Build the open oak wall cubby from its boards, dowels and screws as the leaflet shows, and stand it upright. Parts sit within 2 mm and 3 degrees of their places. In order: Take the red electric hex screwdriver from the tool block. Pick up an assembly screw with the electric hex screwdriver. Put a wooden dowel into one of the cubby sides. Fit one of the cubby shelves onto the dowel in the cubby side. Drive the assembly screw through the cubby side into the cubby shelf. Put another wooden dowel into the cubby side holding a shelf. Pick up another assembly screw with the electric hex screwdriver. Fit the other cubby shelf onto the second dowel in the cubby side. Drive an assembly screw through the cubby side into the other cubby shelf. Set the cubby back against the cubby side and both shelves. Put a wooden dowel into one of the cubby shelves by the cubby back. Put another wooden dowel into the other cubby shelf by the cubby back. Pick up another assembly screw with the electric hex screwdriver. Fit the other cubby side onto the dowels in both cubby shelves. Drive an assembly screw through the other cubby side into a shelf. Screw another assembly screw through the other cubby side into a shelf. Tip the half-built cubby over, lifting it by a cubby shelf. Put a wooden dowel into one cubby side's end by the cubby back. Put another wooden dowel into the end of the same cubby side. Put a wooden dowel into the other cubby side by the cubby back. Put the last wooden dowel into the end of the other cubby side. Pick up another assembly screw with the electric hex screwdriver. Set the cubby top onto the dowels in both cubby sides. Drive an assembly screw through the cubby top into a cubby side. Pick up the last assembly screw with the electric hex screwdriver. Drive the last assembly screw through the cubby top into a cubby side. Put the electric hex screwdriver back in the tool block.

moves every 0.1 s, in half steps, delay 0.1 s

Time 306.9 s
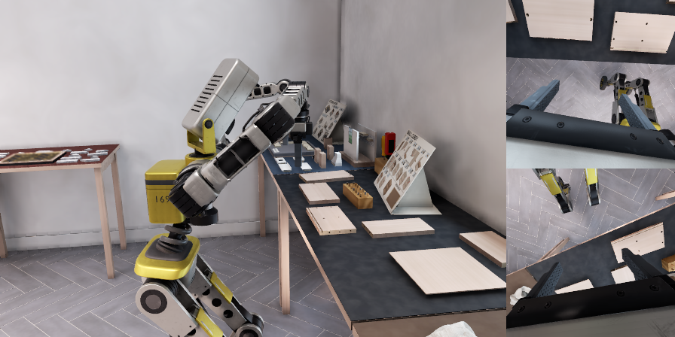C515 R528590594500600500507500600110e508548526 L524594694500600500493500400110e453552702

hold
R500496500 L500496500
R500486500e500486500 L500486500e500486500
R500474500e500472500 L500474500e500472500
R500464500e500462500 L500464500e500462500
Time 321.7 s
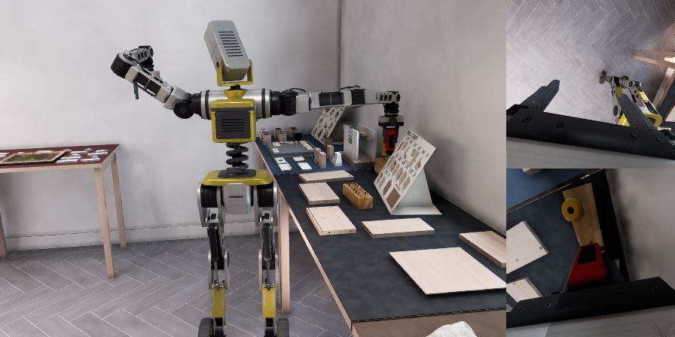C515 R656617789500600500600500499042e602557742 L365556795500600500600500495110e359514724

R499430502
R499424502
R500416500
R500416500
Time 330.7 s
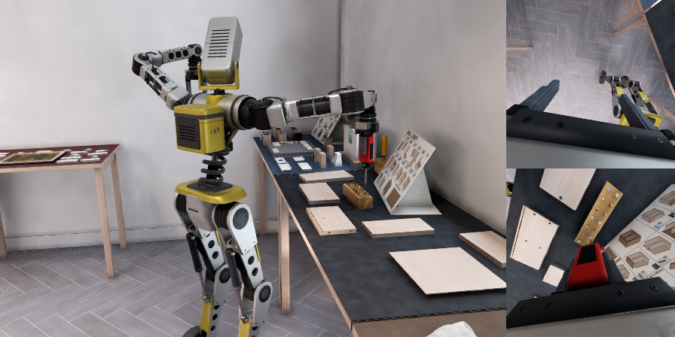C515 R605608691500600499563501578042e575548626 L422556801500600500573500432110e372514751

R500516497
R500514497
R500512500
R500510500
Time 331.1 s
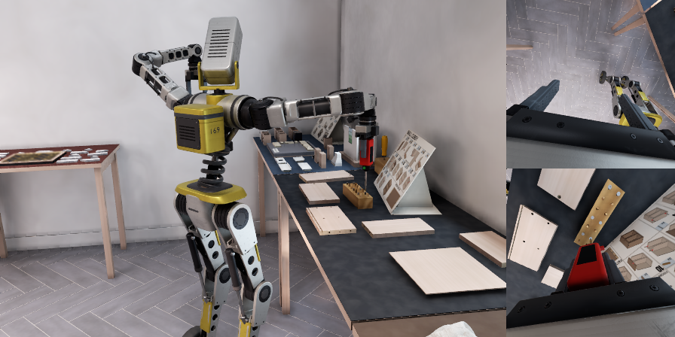C515 R605611691500600499563501578042e575549626 L422556801500600500573500432110e372514751

R500506500
hold
hold
hold
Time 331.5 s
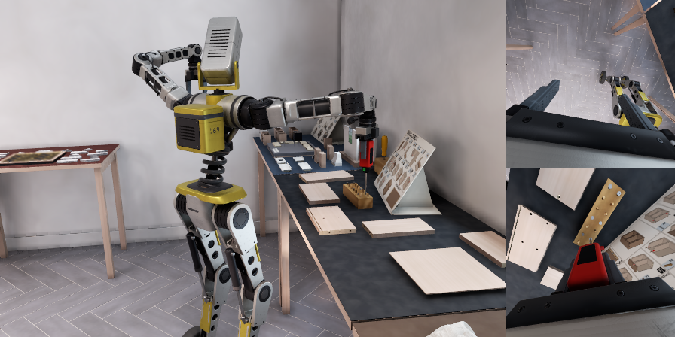C515 R605613691500600499563501578042e575550626 L422556801500600500573500432110e372514751

hold
hold
hold
hold
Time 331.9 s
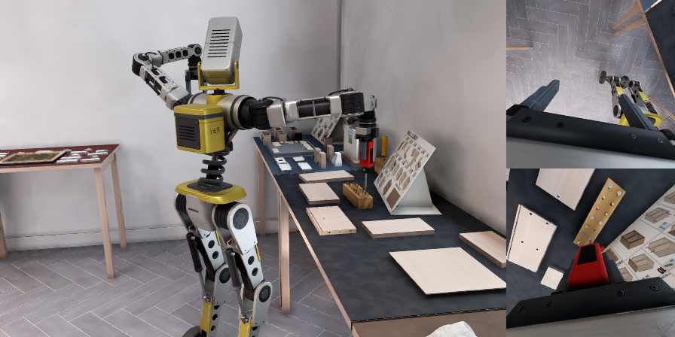C515 R605613691500600499563501578042e575550626 L422556801500600500573500432110e372514751

R500488500
R498472499
R497452500
R499440502e497476503
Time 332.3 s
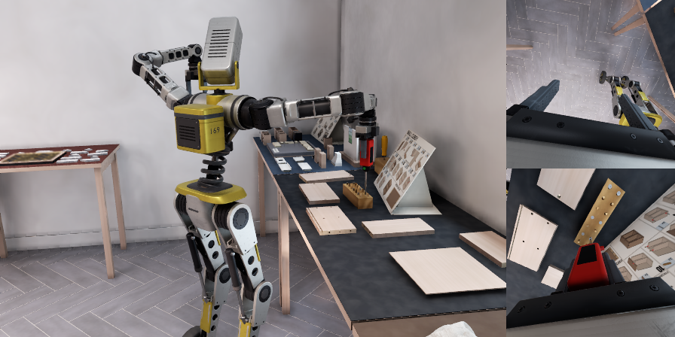C515 R605610691500600499563501578042e575549626 L422556801500600500573500432110e372514751

R502444501
R500456500
R500476500
hold
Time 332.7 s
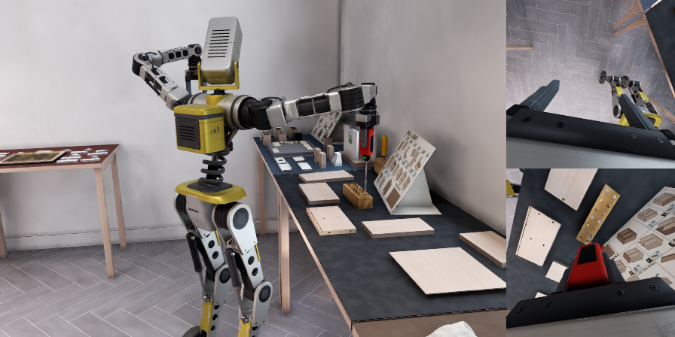C515 R605599691500600499563501578042e575545626 L422556801500600500573500432110e372514751

hold
hold
hold
R498486499
R498470499
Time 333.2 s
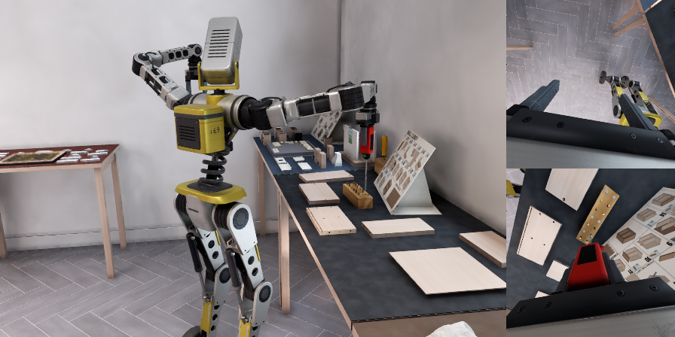C515 R605598691500600499563501578042e575545626 L422556801500600500573500432110e372514751

R500456500
R499450502
R499454502
R500466500
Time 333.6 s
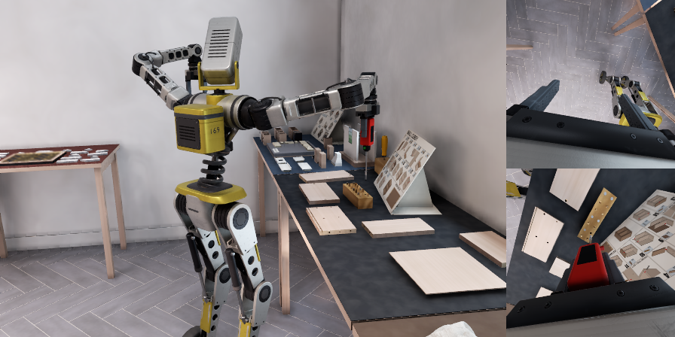C515 R605589691500600499563501578042e574543626 L422556801500600500573500432110e372514751

R500482500
hold
R500498500
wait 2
B500500495
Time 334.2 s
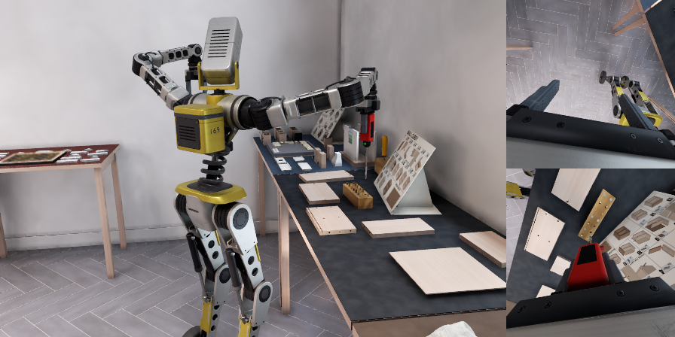C515 R605586691500600499563501578042e574541627 L422556801500600500573500432110e372514751

B500500487
B500500477
R500498497 B500500468
B500500460
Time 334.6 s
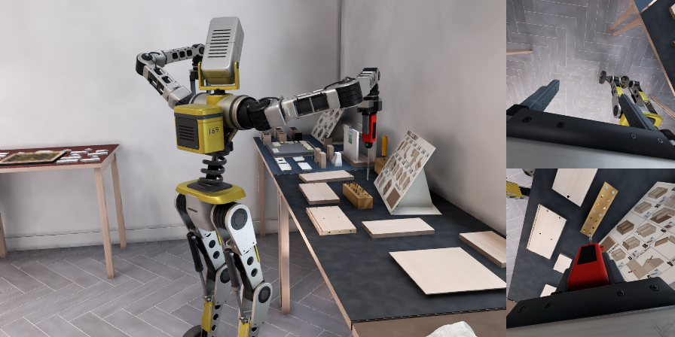C515 R605586683500600499567501575042e572541623 L429556802500600500570500428110e375514754

L503500500 B500500452
B500500444
R501498498 B500500438
R500498497 B500500433
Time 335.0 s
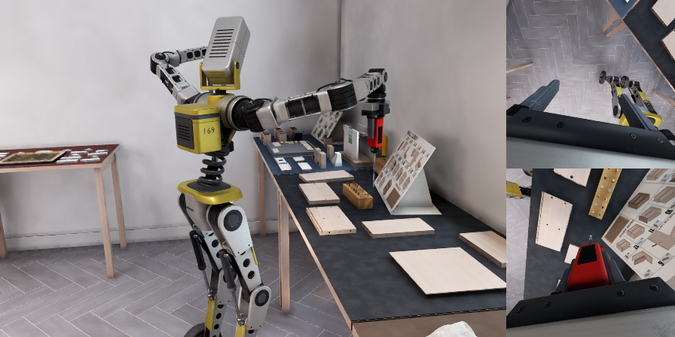C515 R605586659500600499578501563042e564541606 L450556805500600500557500418110e388514765

B500500428
B500500424
L500500500 B500500422
B500500421
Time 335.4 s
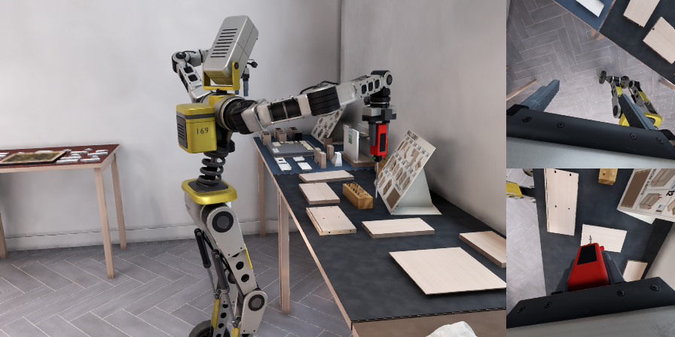C515 R599586625500600499590501544042e546541583 L480556802500600500537500407110e410514777

B500500421
B500500423
B500500425
B500500428
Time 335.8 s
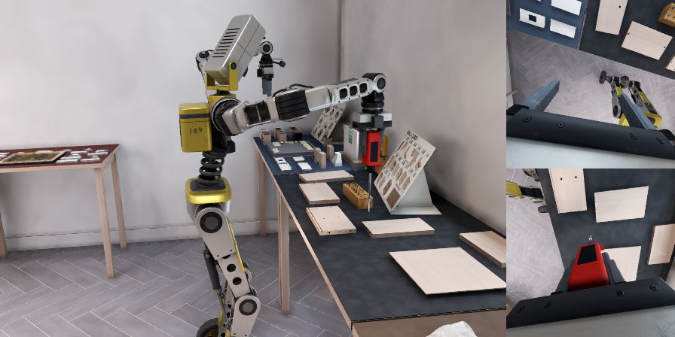C515 R583586591499600499598501521042e522541563 L511556792500600500514500401110e437514785

B500500432
B500500437
B500500443
L499500502 B500500451
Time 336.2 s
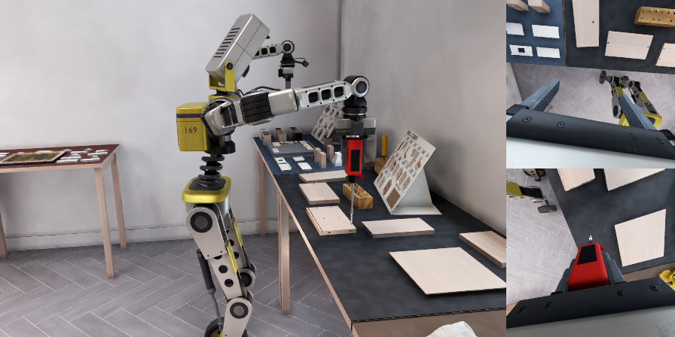C515 R564586567499600499600501501042e498541551 L535556778500600500493500400110e462514786

B500500459
R502498501 B500500467
L499500502 B500500476
R500498503 B500500485
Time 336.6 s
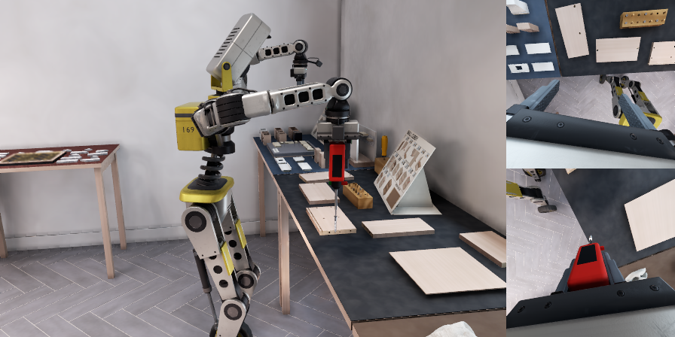C515 R551586554499600499599501489042e482541546 L547556767500600500481500402110e477514784

R502496504 L497500503
hold
hold
hold
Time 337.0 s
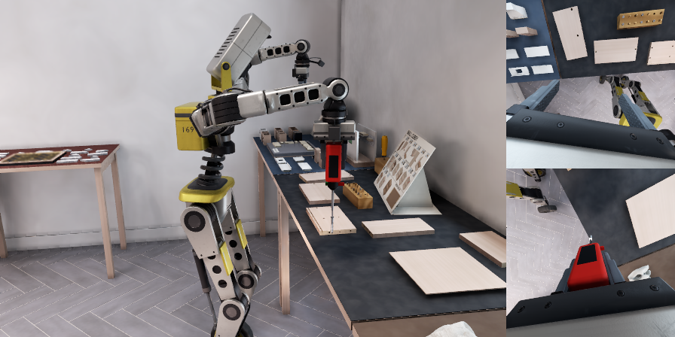C515 R549586553499600499599501487042e479541546 L548556766500600500480500402110e479514783

hold
hold
L500506506498498499500
L504514514496492499500
L506522521491488498500e500526518
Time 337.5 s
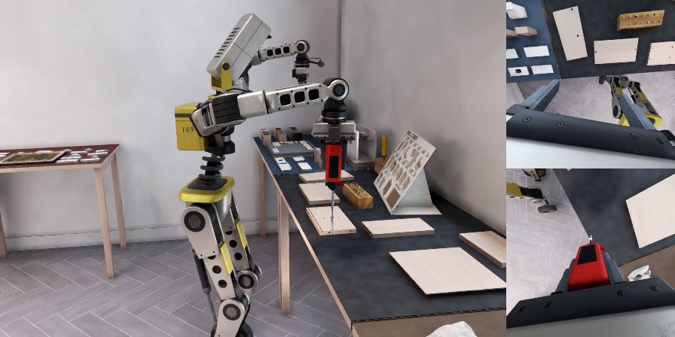C515 R549586553499600499599501487042e479541546 L548557767501600499481499402110e479515784

L509532526489484498500e502540525
L512546532487480500500e504550530
L516558530484478500500e508560531
L520570525483478501500e512570532
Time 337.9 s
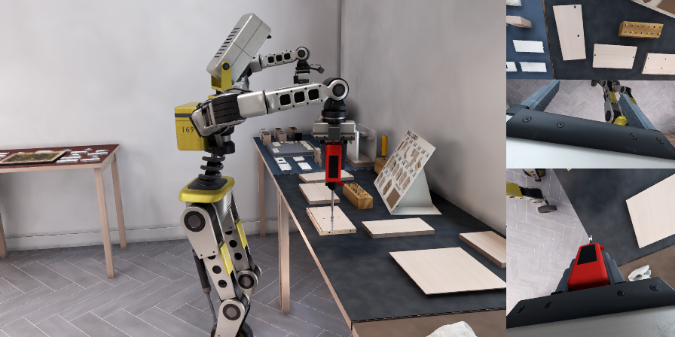C515 R549586553499600499599501487042e479541546 L551565773502599490495490401110e479523789

L526582519482476503500e522578530
L532594506482478506500e529584525
L538602490484480510500e541584517
L545604473487482510500e553584509
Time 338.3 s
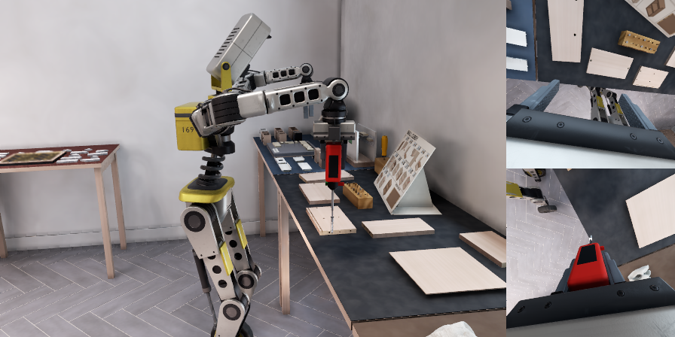C515 R549586553499600499599501487042e479541546 L557585775502597476512476404110e484540795

L549602455489488509500e562580501
L554598438494492510500e571576488
Re500500500 L554592425498496511500e579566478
L554582412502500510500e583554468
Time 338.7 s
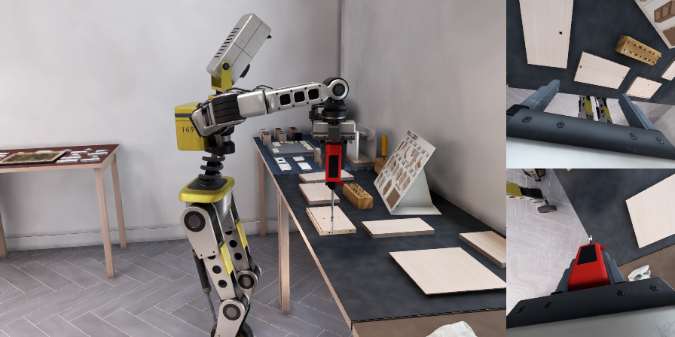C515 R549586553499600499599501487042e479541546 L568607764495595469523471407110e498558795

L557566406506502505500e585540460
L551556407511504502500e583532453
L549542410516506500500e578514449
L543530416518508497500e573506446
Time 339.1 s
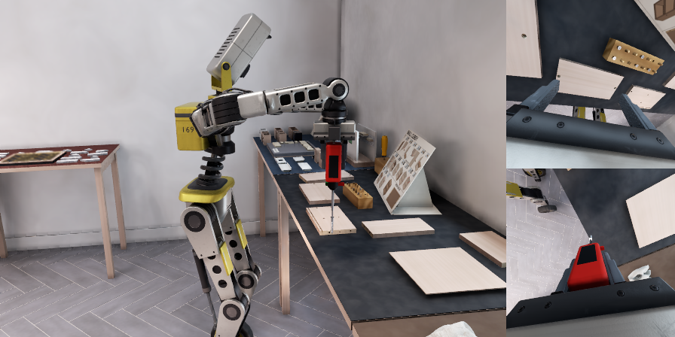C515 R549586553499600499599501487042e479541546 L580622743491597476522478405110e516568786

L541520425518508494500e564498447
L536514433518508492500e557488449
L533506444518506489500e548484454
L528500455516506490500e538486459
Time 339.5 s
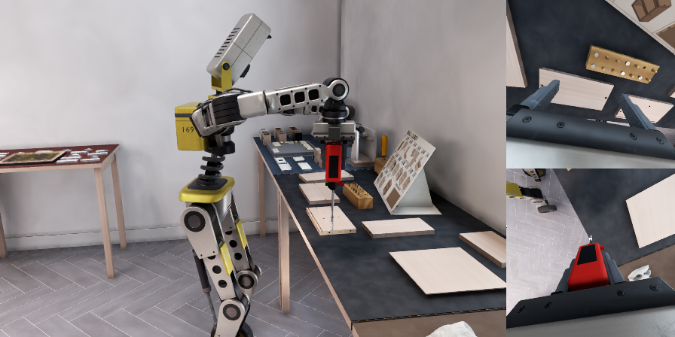C515 R549586553499600499599501487042e479541546 L589626727494599490515491402110e531568774

L524498466512504492500e530486465
L517498475508504494500
L510498485507502495500
hold
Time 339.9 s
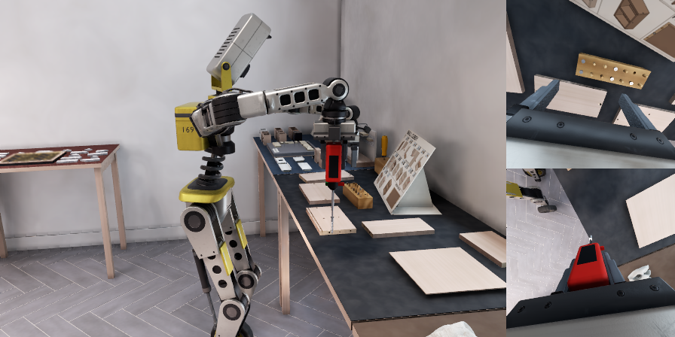C515 R549586553499600499599501487042e479541546 L594625720499600499512499401110e538565766

hold
hold
hold
L500516500
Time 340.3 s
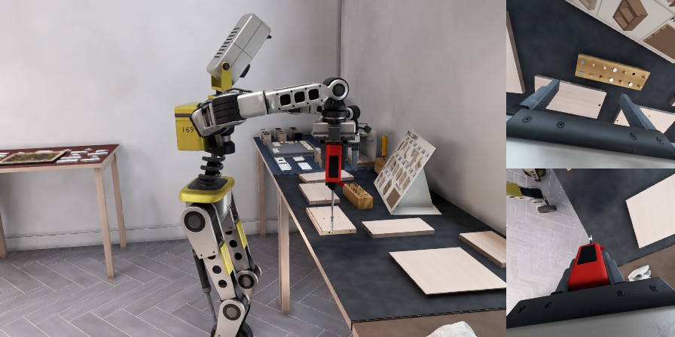C515 R549586553499600499599501487042e479541546 L594625720500600500512500401110e539565765

L500536500498502499460
L500558500498502499460
L499570502500500500460
L498562499500500500460
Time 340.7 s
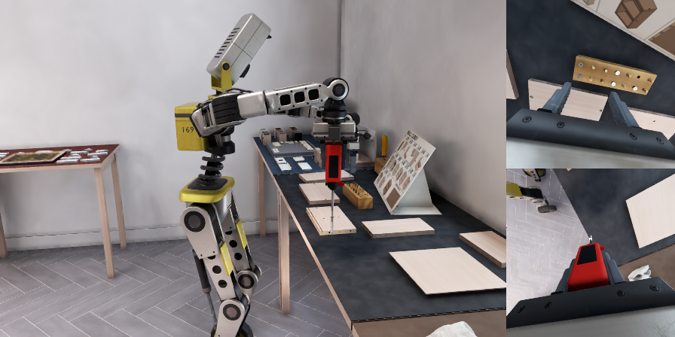C515 R549586553499600499599501487042e479541546 L594635720500600500511500401056e538568765

L500544500500500500470
L500522500
hold
hold
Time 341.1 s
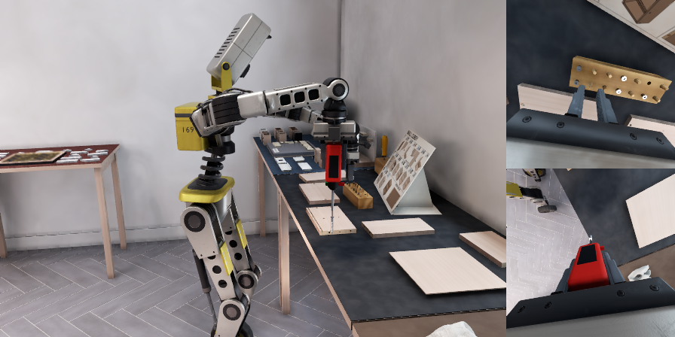C515 R549586553499600499599501487042e479541546 L594643720500600500511500401022e539572763

hold
hold
hold
L500498500
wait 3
L500514503e501498498
L502526501
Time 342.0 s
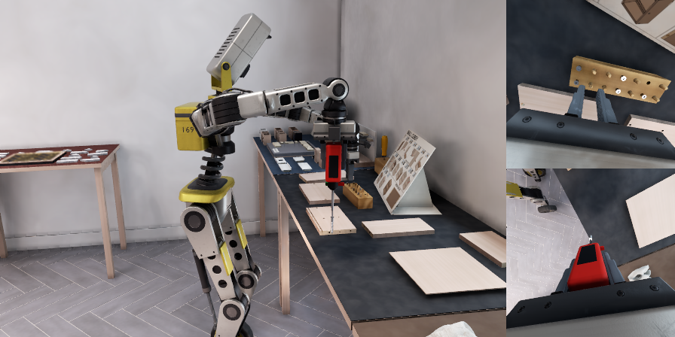C515 R549586553499600499599501487042e479541546 L594643720500600500511500401022e539572764

L500530500
L498528499
L500516500
hold
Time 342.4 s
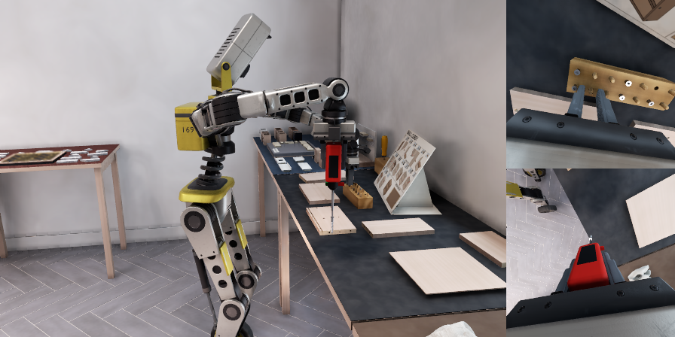C515 R549586553499600499599501487042e479541546 L594649720500600500511500401022e539574762

hold
L500500500498500499478
hold
L500500500500500500500
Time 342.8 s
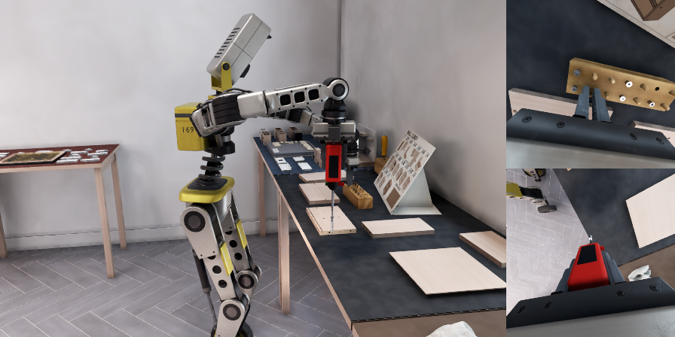C515 R549586553499600499599501487042e479541546 L594649720500600499511499401006e539574762

hold
hold
hold
hold
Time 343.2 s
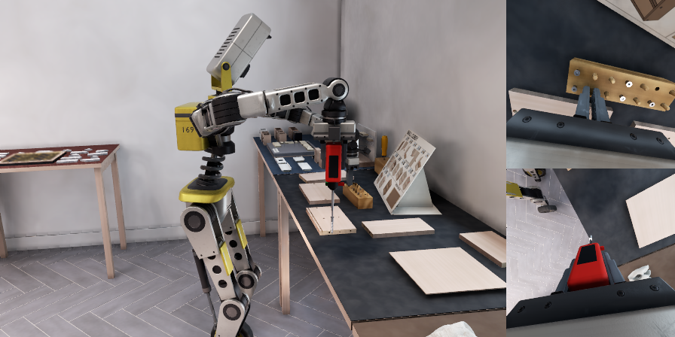C515 R549586553499600499599501487042e479541546 L594649720500600500511500401006e539574762

hold
hold
hold
L498484499
L497466497
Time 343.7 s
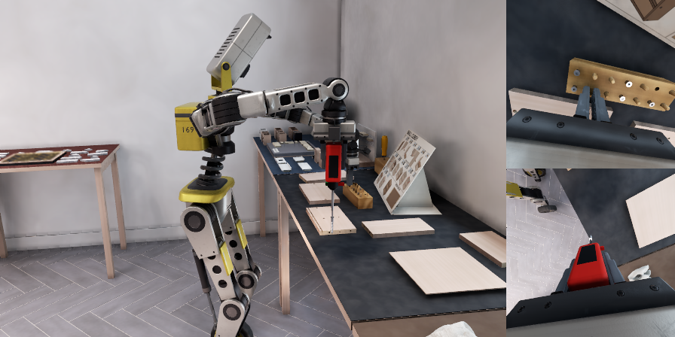C515 R549586553499600499599501487042e479541546 L594649720500600500511500401006e539574762

L493450486
L484446470
L462462449
L445484432
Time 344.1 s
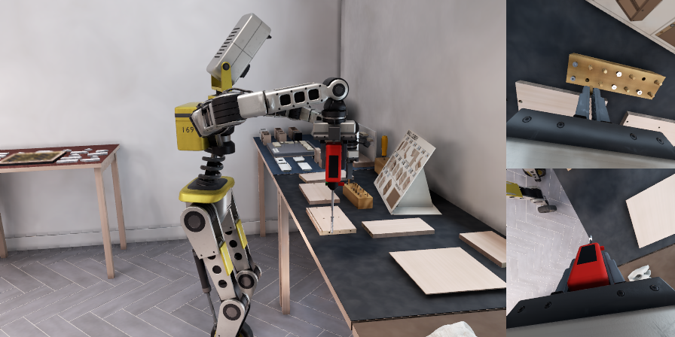C515 R549586553499600499599501487042e479541546 L592640716501600499511499401006e539571764

L436506427e509500487
L434520427
L432528428
L434532430
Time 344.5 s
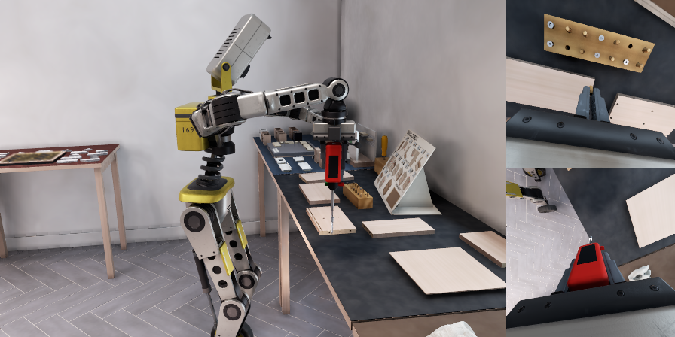C515 R549586553499600499599501487042e479542546 L579640701501600500511500401006e541571761

L437532430
L437530430
L438526431
L444522436e513518451
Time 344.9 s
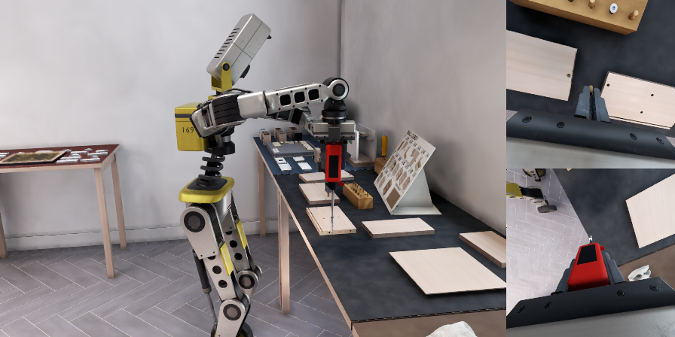C515 R549586553499600499599501487042e479542546 L565646685500600500511500401006e544577753

L459514449
L473508464
L486504483
hold
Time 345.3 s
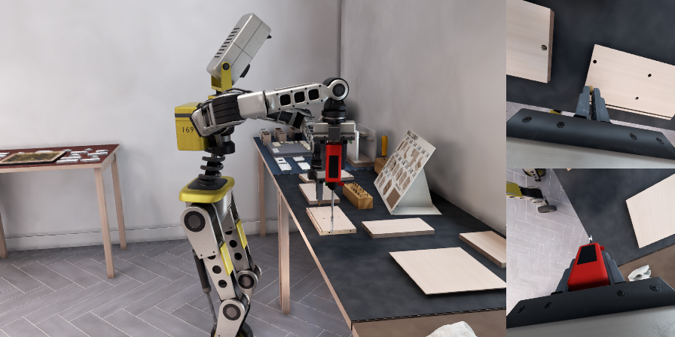C515 R549586553499600499599501487042e479541546 L555650673500600500511500401006e546580744

hold
hold
L493500508
L490500512
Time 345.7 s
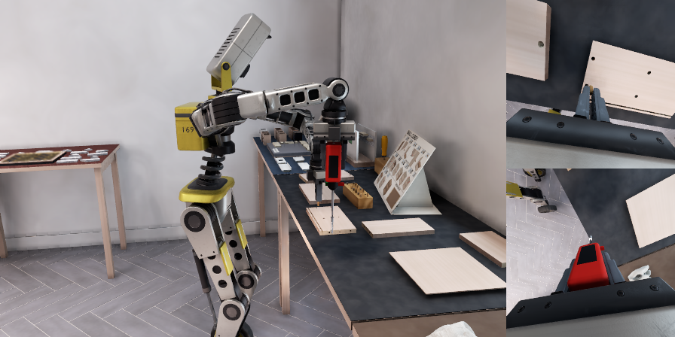C515 R549586553499600499599501487042e479541546 L554650673500600500511500401006e546580743

L492500509
hold
hold
L500510503
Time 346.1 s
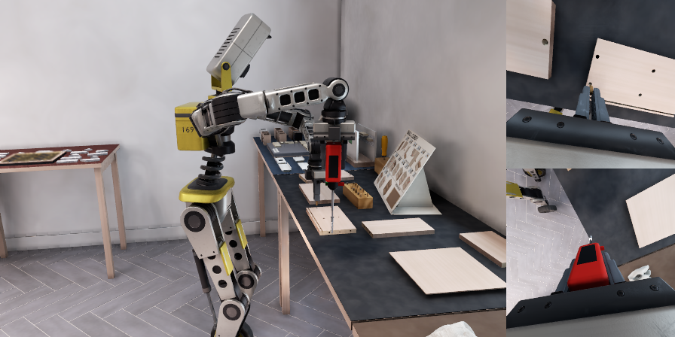C515 R549586553499600499599501487042e479541546 L553650674500600500511500401006e545580745

L500522503
L500526503
L500522500
L500514500
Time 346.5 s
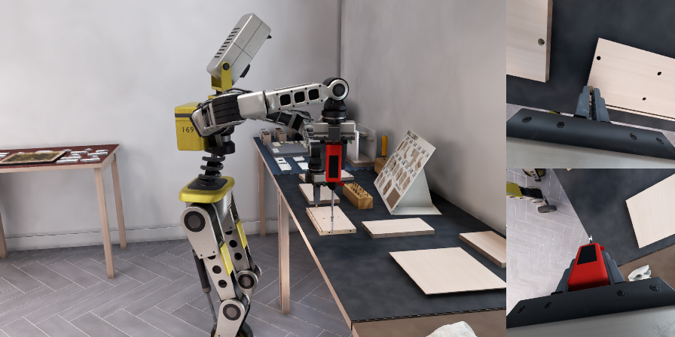C515 R549586553499600499599501487042e479541546 L553654675500600499511499401006e545582745

hold
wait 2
L499504502
L500502500500500500511
hold
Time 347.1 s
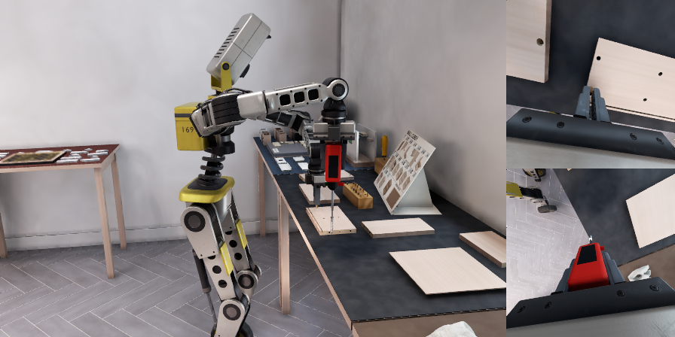C515 R549586553499600499599501487042e479541546 L553655675500600500511500401006e545583744

L500500500
hold
hold
L502492501
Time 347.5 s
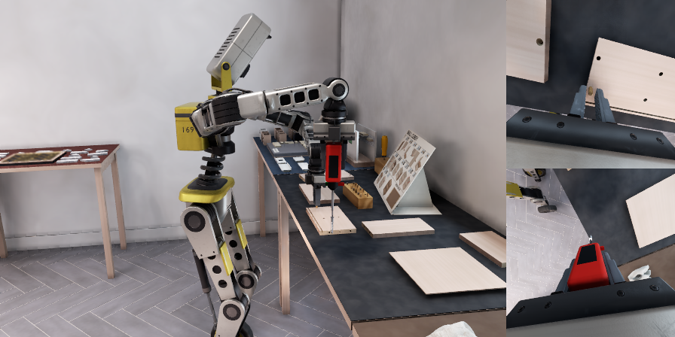C515 R549586553499600499599501487042e479541546 L553655675500600500511500401017e545583744

L502486501
L499484502
L497484500502500501500
hold
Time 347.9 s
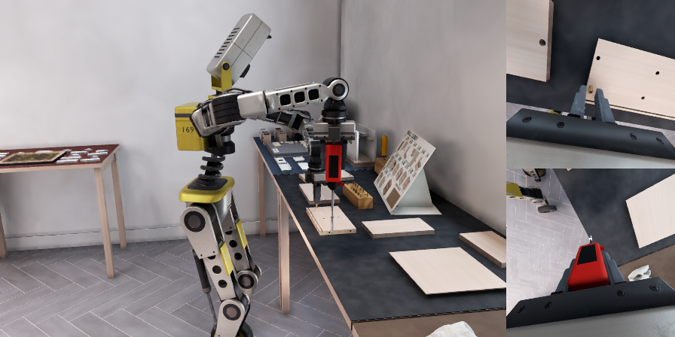C515 R549586553499600499599501487042e479541546 L553652675500600500511500401017e545582745

hold
L500500500
L500500500500500500483
hold
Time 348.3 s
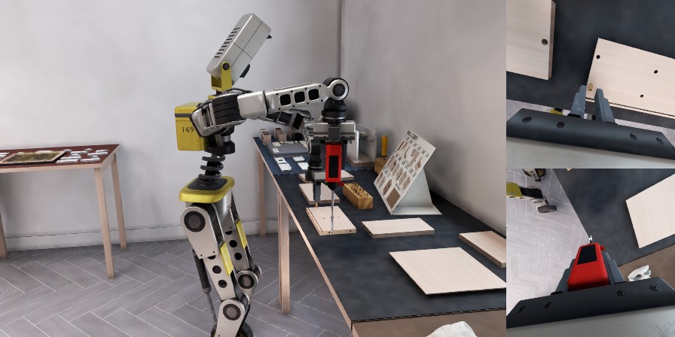C515 R549586553499600499599501487042e479541546 L553651675500600500511500401017e545581745

hold
hold
L500504500
L500512500
L499520502
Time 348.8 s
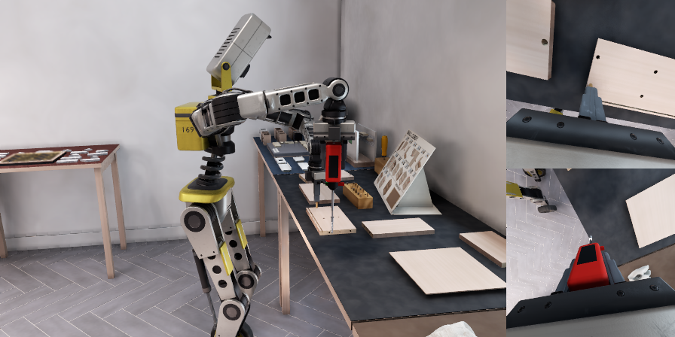C515 R549586553499600499599501487042e479541546 L553651674500600500511500401000e545581745

L499522502
L499528502
L499534502
L499532502
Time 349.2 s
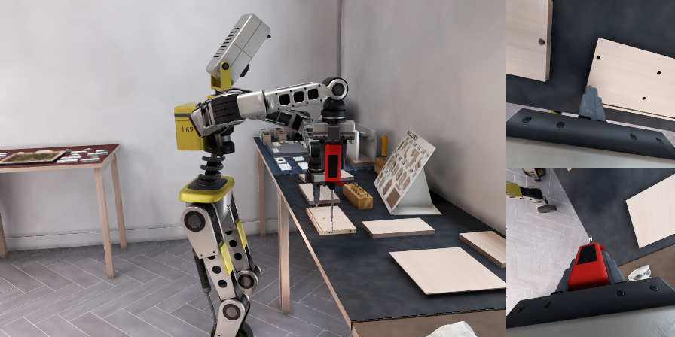C515 R549586553499600499599501487042e479541546 L553654674500600500511500401000e545583744

L500534503e498508496
hold
hold
hold
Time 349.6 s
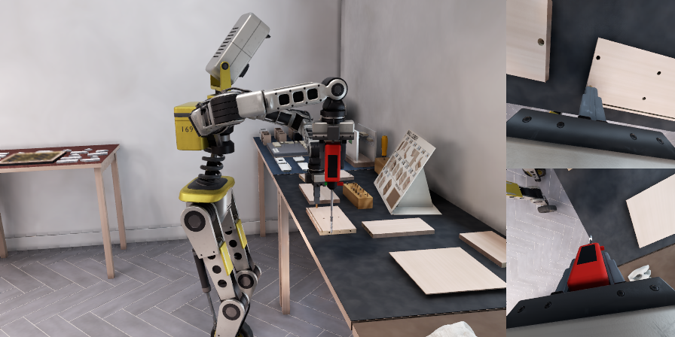C515 R549586553499600499599501487042e479541546 L553654674500600500511500401000e545582744

hold
L497534503
L497518503
L497488503
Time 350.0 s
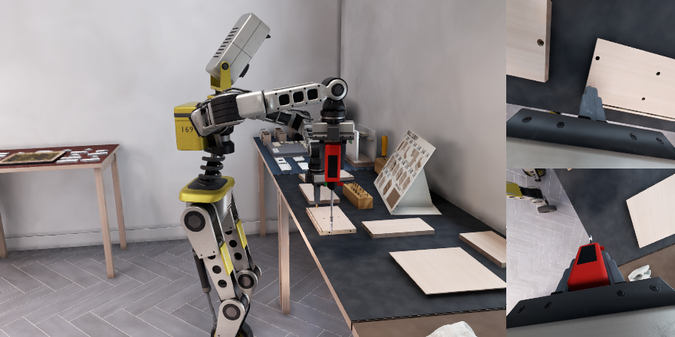C515 R549586553499600499599501487042e479541546 L553654674501600500511500401000e545582744

L497466503
L500454500498500499500
L500468500
hold
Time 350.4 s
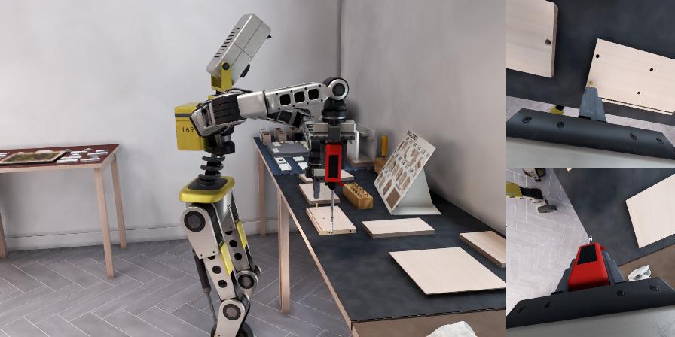C515 R549586553499600499599501487042e479541546 L553647675500600500511500401000e546580745

hold
hold
hold
B502500496
B509500484
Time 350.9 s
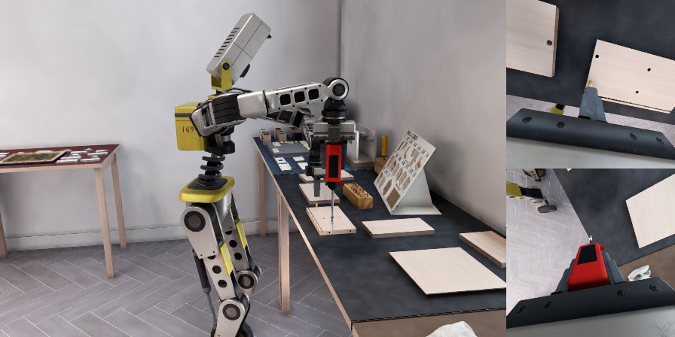C515 R549586553499600499599501487042e479541546 L553646674500600500511500401000e546579745

B518500468
B527499453
R500500497 L500502497 B533498443
L500500497 B536498436
